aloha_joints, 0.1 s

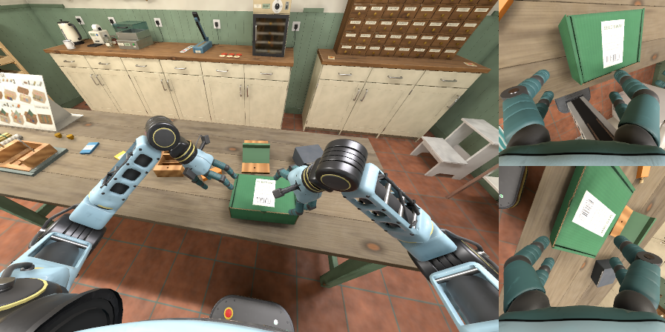R joints 47 31 -47 131 51 -106 40, 416 -64 191, 35 21 -91, 78 47 41, 89, tips 19 -53 131, 19 53 131, -19 53 131, -19 -53 131. L joints 31 43 -22 119 75 -98 129, 439 156 171, 11 -45 -89, -18 -89 42, 90, tips 19 53 131, 19 -53 131, -19 -53 131, -19 53 131. Torso joints 697. Base. Camera 132 12 596, 67 10 -74, 14 -99 0
[0.535, 0.748, -0.384, 2.079, 1.301, -1.714, 2.246, 0.81, 0.019, 0.053, 0.131, 0.019, -0.053, 0.131, -0.019, -0.053, 0.131, -0.019, 0.053, 0.131, 0.820, 0.543, -0.826, 2.279, 0.892, -1.857, 0.696, 0.80, 0.019, -0.053, 0.131, 0.019, 0.053, 0.131, -0.019, 0.053, 0.131, -0.019, -0.053, 0.131, 0.697, 0.000, 0.000, 0.000]

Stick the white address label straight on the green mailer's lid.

done
